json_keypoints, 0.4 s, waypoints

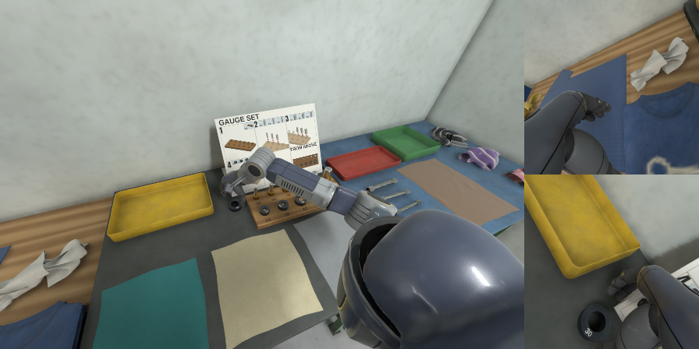R 567 -240 50, 0 0 -100, 96 30 0, 65, tips 14 7 124, 24 87 125, 7 87 125, -10 40 66, -21 39 60. L 372 442 222, 0 0 -100, -98 -21 0, 96, tips 15 12 123, 21 -106 124, 4 -106 125, -13 -107 122, -28 -104 102. Base. Head -34 41. Camera 102 -47 600, 62 -42 -66, -56 -83 0
{"right": {"points": [567.3, -240.4, 170.3, 526.2, -252.5, 50.4, 607.7, -227.3, 50.3], "thumb": [14.4, 6.8, 124.2], "index": [23.8, 87.0, 125.2], "middle": [6.5, 87.1, 125.3], "ring": [-10.0, 40.2, 66.0], "little": [-21.1, 38.7, 59.6]}, "left": {"points": [371.6, 441.9, 342.4, 314.8, 429.8, 222.5, 428.3, 453.7, 222.4], "thumb": [15.1, 12.0, 123.1], "index": [21.1, -105.7, 124.2], "middle": [4.0, -106.2, 125.3], "ring": [-12.5, -106.9, 121.5], "little": [-28.1, -104.4, 102.2]}, "base": [0.0, 0.0, 0.000], "head": [-0.597, 0.723]}

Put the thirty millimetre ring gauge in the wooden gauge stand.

{"right": {"points": [567.0, -240.9, 135.9, 525.8, -253.4, 15.9, 607.3, -227.3, 15.8], "thumb": [14.6, 6.5, 124.2], "index": [23.7, 87.2, 125.2], "middle": [6.5, 87.3, 125.4], "ring": [-10.0, 40.2, 66.2], "little": [-20.8, 38.8, 59.6]}, "left": {"points": [371.9, 442.0, 342.4, 315.0, 429.9, 222.5, 428.5, 453.8, 222.3]}}
